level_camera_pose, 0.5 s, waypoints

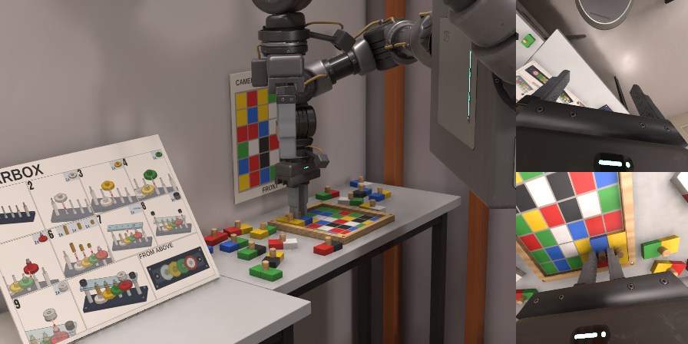R 77 506 1715, 0 100 0, -65 0 -76, 20. L 33 209 1056, 0 100 0, 0 0 -100, 110. Base. Camera 539, -1 23 97, 100 3 0
R519626679500600500435500424020 L508552514500600500500500400110 B500500500

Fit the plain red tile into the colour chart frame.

R513619675500600500436500423031
